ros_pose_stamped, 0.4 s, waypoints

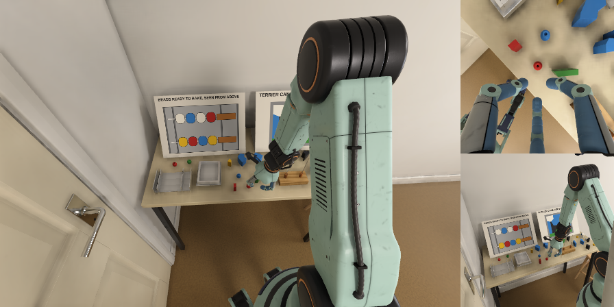R 371 -133 836, 24 10 -97, -8 -99 -12, 35, tips 0 -26 147, 22 13 147, -22 12 147. Base. Camera 42 173 1519, 58 -31 -75, -47 -88 0
pose: {position: {x: 0.3711, y: -0.1325, z: 0.8360}, orientation: {x: -0.991, y: 0.046, z: -0.116, w: 0.057}}
gripper: {position: 0.0352}
thumb: {thumb_x: 0.0000, thumb_y: -0.0259, thumb_z: 0.1467}
index: {index_x: 0.0223, index_y: 0.0129, index_z: 0.1467}
middle: {middle_x: -0.0219, middle_y: 0.0125, middle_z: 0.1465}
base: {forward: 0.0000, left: 0.0000, turn_left: 0.000}

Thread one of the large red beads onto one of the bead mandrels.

pose: {position: {x: 0.4044, y: -0.1187, z: 0.7842}, orientation: {x: -0.991, y: 0.047, z: -0.116, w: 0.057}}
gripper: {position: 0.0357}
thumb: {thumb_x: 0.0000, thumb_y: -0.0261, thumb_z: 0.1466}
index: {index_x: 0.0228, index_y: 0.0131, index_z: 0.1461}
middle: {middle_x: -0.0226, middle_y: 0.0129, middle_z: 0.1463}
base: {forward: -0.0002, left: -0.0001, turn_left: 0.000}
